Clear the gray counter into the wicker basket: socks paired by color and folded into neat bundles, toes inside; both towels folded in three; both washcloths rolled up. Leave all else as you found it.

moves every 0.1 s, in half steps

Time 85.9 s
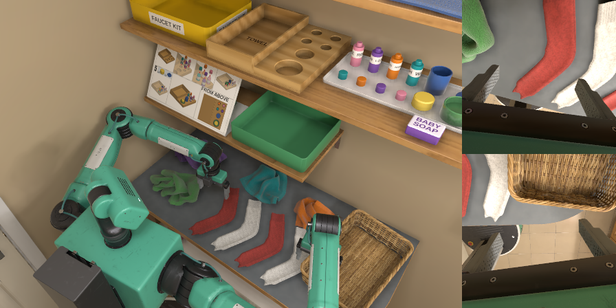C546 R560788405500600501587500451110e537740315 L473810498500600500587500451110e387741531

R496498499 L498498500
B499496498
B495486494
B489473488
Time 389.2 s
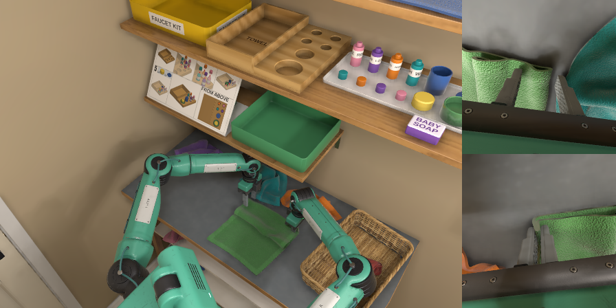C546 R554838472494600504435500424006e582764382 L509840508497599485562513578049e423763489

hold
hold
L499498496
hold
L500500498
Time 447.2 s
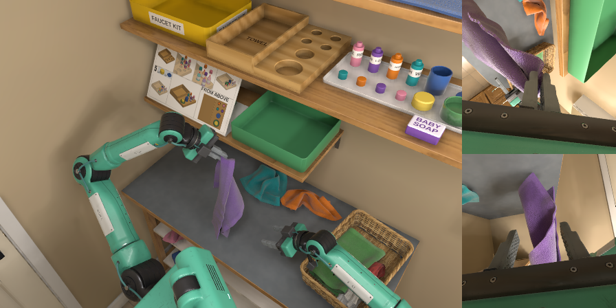C546 R523788434433553551439500421059e618772334 L489727468565574515568434533005e375737467

hold
hold
hold
hold
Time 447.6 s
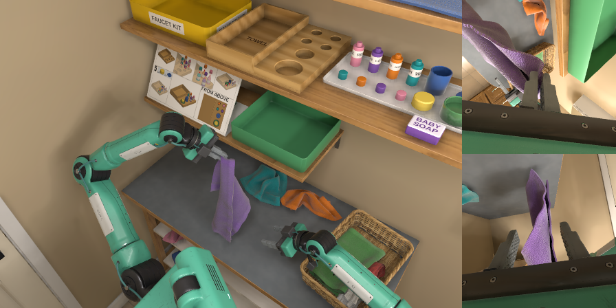C546 R523788434433553551439500421059e618772334 L489727468565574515568434533005e375737467

hold
hold
hold
hold
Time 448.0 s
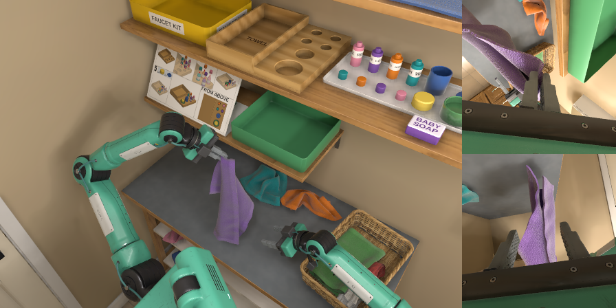C546 R523788434433553551439500421059e618772334 L489727468565574515568434533005e375737467

hold
hold
hold
hold
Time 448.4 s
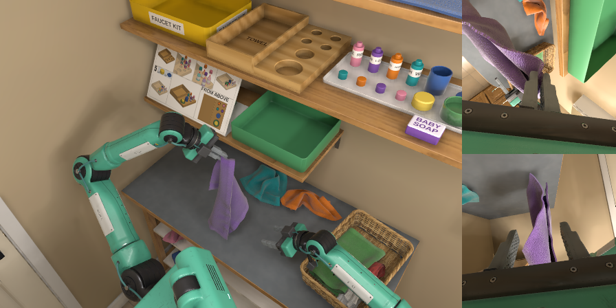C546 R523788434433553551439500421059e618772334 L489727468565574515568434533005e375737467

hold
hold
hold
hold
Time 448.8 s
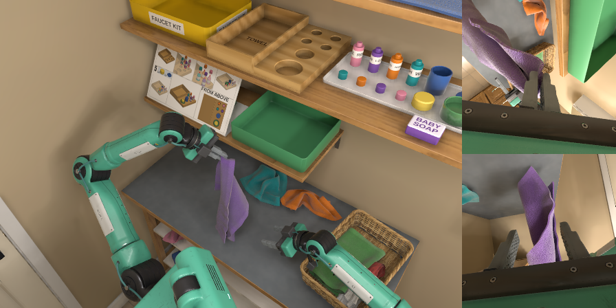C546 R523788434433553551439500421059e618772334 L489727468565574515568434533005e375737467

hold
hold
hold
hold
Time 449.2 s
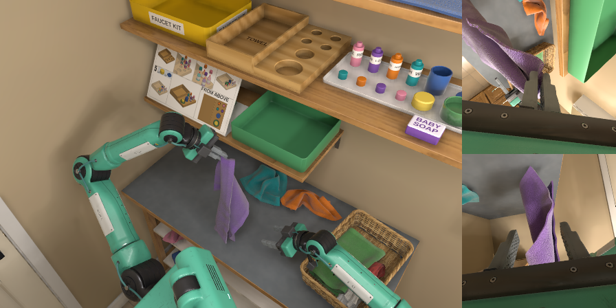C546 R523788434433553551439500421059e618772334 L489727468565574515568434533005e375737467

hold
hold
hold
hold
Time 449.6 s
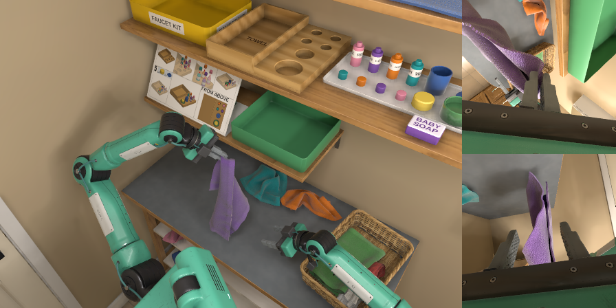C546 R523788434433553551439500421059e618772334 L489727468565574515568434533005e375737467

hold
hold
hold
hold
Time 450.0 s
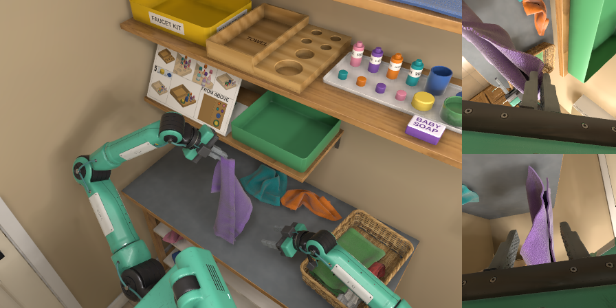C546 R523788434433553551439500421059e618772334 L489727468565574515568434533005e375737467

hold
hold
hold
hold
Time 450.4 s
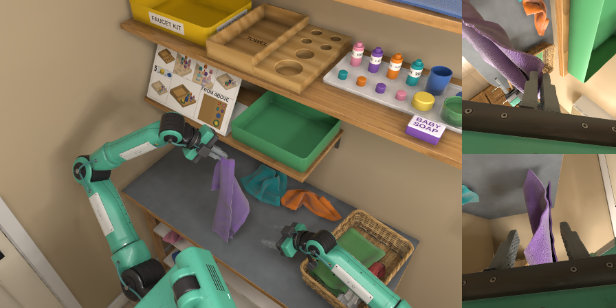C546 R523788434433553551439500421059e618772334 L489727468565574515568434533005e375737467

hold
hold
hold
hold
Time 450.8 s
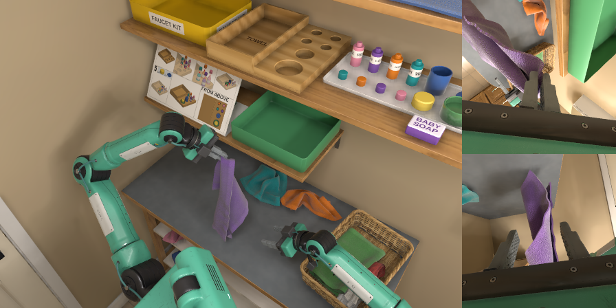C546 R523788434433553551439500421059e618772334 L489727468565574515568434533005e375737467

hold
hold
hold
hold
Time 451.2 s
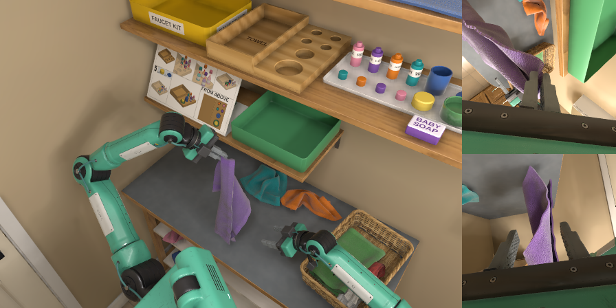C546 R523788434433553551439500421059e618772334 L489727468565574515568434533005e375737467

hold
hold
hold
hold
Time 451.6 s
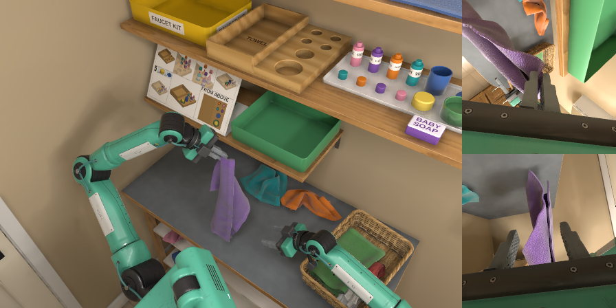C546 R523788434433553551439500421059e618772334 L489727468565574515568434533005e375737467

hold
hold
hold
hold
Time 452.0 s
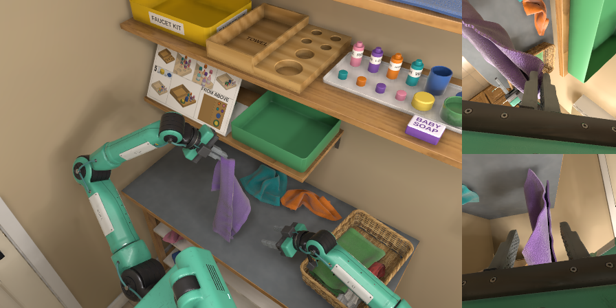C546 R523788434433553551439500421059e618772334 L489727468565574515568434533005e375737467

hold
hold
hold
hold
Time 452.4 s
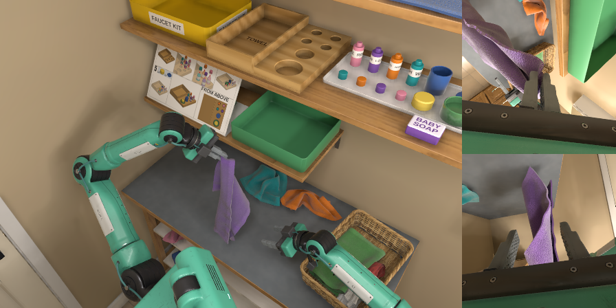C546 R523788434433553551439500421059e618772334 L489727468565574515568434533005e375737467

hold
hold
hold
hold
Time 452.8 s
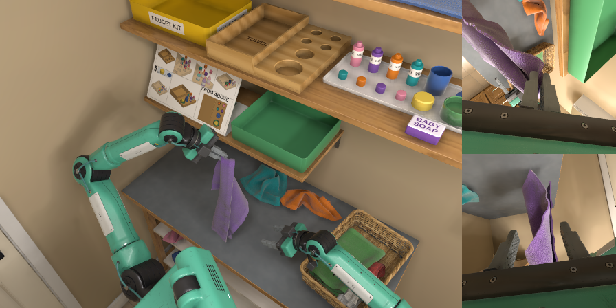C546 R523788434433553551439500421059e618772334 L489727468565574515568434533005e375737467

hold
hold
hold
hold
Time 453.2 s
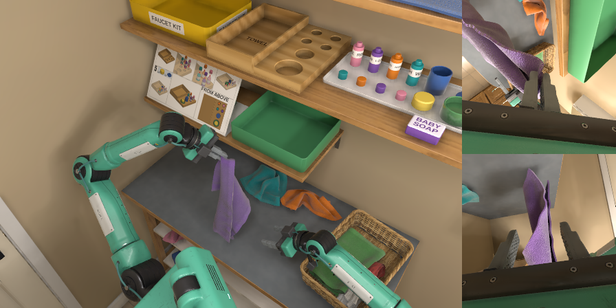C546 R523788434433553551439500421059e618772334 L489727468565574515568434533005e375737467

hold
hold
hold
R499496498502500500500 L499498498496496501500
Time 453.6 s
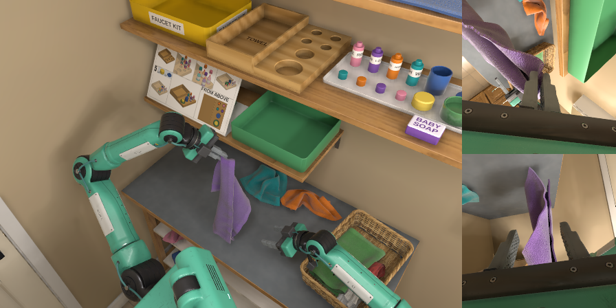C546 R523788434433553551439500421059e618772334 L489727468565574515568434533005e375737467

R497494497 L499498498492492500500
R497492497502502500500 L499498496489490501500
R495490497504502501500 L499500496487488503500
R495490497 L499500498487486503500
